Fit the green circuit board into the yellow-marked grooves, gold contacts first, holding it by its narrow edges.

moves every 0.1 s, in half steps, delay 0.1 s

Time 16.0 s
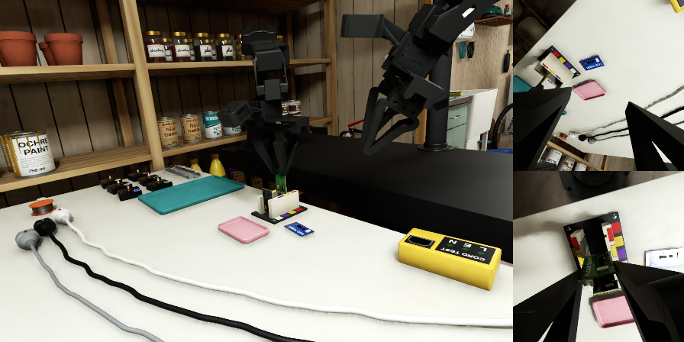C515 R510542395501600494561495421027 L536523359451583526476516404046

R507514495
R507516495
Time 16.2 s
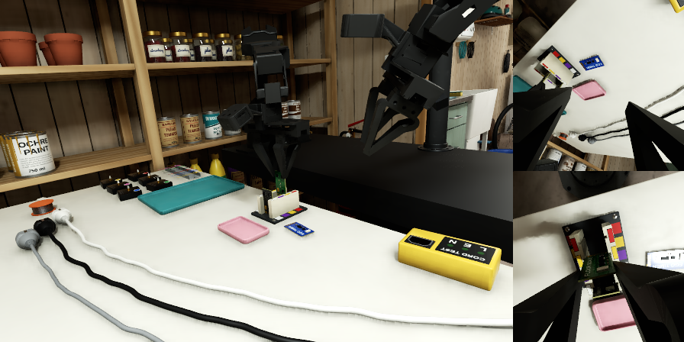C515 R510543395501600494561495421027 L536523359451583526476516404046

R508518497
R508518497
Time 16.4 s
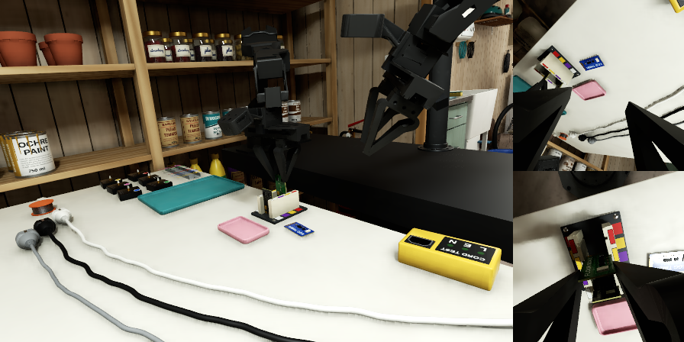C515 R510546395501600494561495421027 L537523359451583526476516404046

R508516497
R508512497
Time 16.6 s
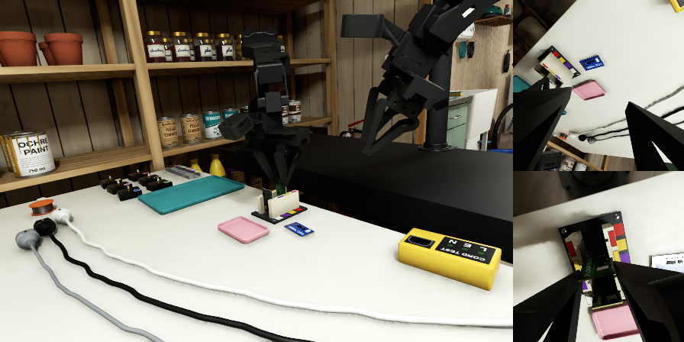C515 R510548395501600494561495421027 L537523359451583526476516404046

R508508497
R508502497
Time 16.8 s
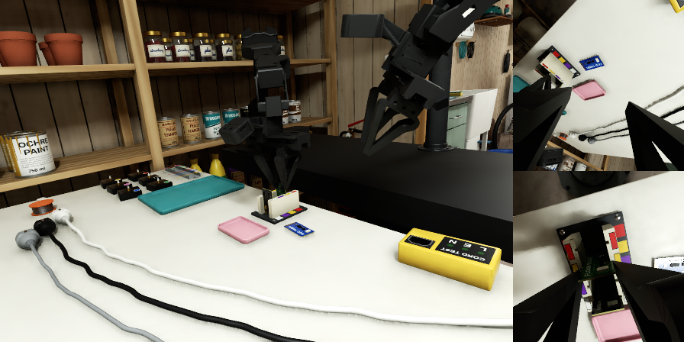C515 R510549395501600494561495421027 L537523359451583526476516404046

R508500497
hold
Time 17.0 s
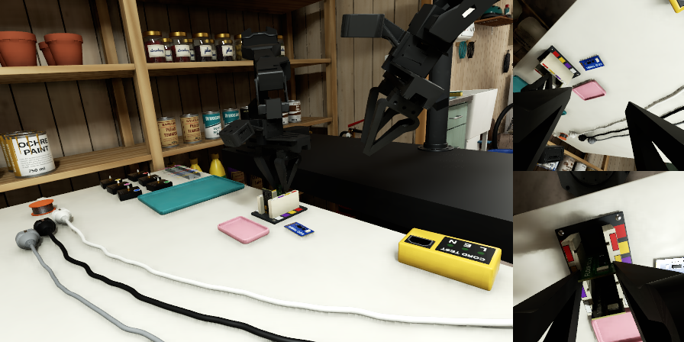C515 R510550395501600494561495421027 L537523359451583526476516404046

hold
R508498497499500499523
hold
R508498497
